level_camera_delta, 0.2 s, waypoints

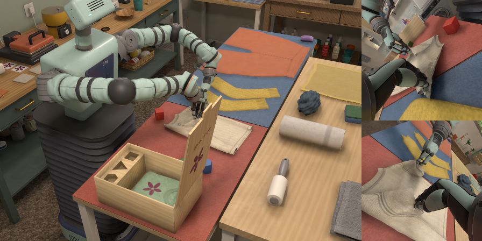R 40 929 1328, -11 98 -13, 66 18 73, 0, tips 12 32 105, 17 41 105, 3 40 106. L 82 965 1497, -2 99 -10, 22 10 97, 0, tips 12 -35 106, 18 -43 106, 3 -41 106. Base. Camera 1004, -2 58 81, 100 3 0

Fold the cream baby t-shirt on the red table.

R502509510497496503500t503522491i499487494m501492496 L500500500500500500501t503476491i498516492m501508496 B500500500
